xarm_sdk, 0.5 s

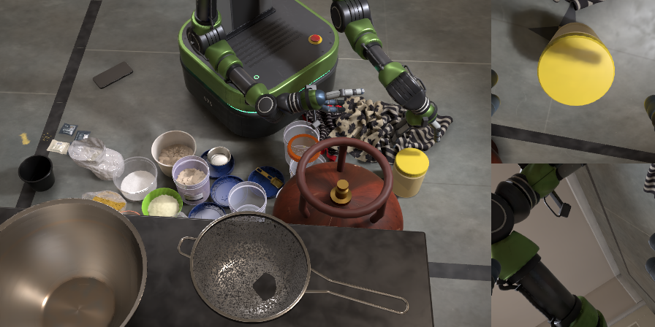R 483 -52 365, 47 86 -20, -46 5 -88, 124, tips 0 -71 145, 12 70 146, -12 70 147. L 659 74 228, 6 -5 -100, 59 81 0, 122, tips 0 70 145, 12 -69 146, -12 -70 146. Camera 1228 -1002 1708, -47 35 -81, 64 77 -4
right.set_servo_cartesian([483.3, -51.8, 365.0, -102.9, 24.9, -34.4])
right.set_gripper_position(834)
right.move_thumb(0.0, -71.2, 145.4)
right.move_index(11.5, 69.8, 146.4)
right.move_middle(-11.5, 69.6, 147.1)
left.set_servo_cartesian([659.2, 74.0, 228.4, -179.9, 4.3, 143.9])
left.set_gripper_position(825)
left.move_thumb(0.0, 70.2, 145.1)
left.move_index(11.5, -69.1, 146.4)
left.move_middle(-11.5, -69.6, 146.2)

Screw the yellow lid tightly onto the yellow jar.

right.set_servo_cartesian([483.4, -51.7, 364.9, -103.0, 24.9, -34.5])
right.set_gripper_position(836)
right.move_thumb(0.0, -71.3, 145.3)
right.move_index(11.5, 70.0, 147.1)
right.move_middle(-11.5, 69.7, 147.0)
left.set_servo_cartesian([620.9, 84.3, 309.8, -182.7, 10.7, 143.5])
left.set_gripper_position(824)
left.move_thumb(0.0, 70.0, 145.2)
left.move_index(11.5, -69.3, 146.4)
left.move_middle(-11.5, -69.7, 146.2)
